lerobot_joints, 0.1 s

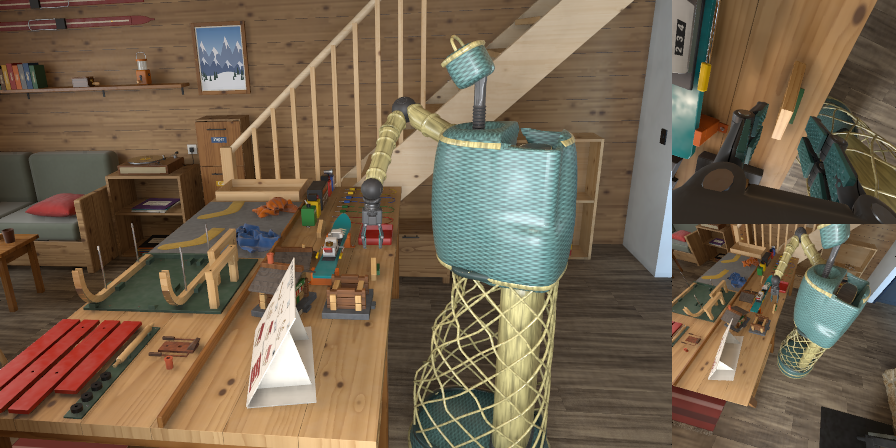R joints 113 33 50 135 84 57 -17, 485 -74 139, 1 1 -100, -91 -41 -1, 51. Torso joints 711. Base. Camera -394 1871 951, 45 -83 -32, -89 -46 -4
{"j1.pos": 112.6, "j2.pos": 32.7, "j3.pos": 49.9, "j4.pos": 135.0, "j5.pos": 83.9, "j6.pos": 57.4, "j7.pos": -17.0, "grip.pos": 46, "t1.pos": 711.3, "forward.pos": 0.0, "left.pos": 0.0, "turn_left.pos": 0.0}

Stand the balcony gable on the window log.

{"j1.pos": 111.5, "j2.pos": 33.1, "j3.pos": 48.6, "j4.pos": 134.5, "j5.pos": 82.6, "j6.pos": 57.1, "j7.pos": -16.9, "grip.pos": 46, "t1.pos": 710.5, "forward.pos": 0.1, "left.pos": 0.0, "turn_left.pos": 0.0}
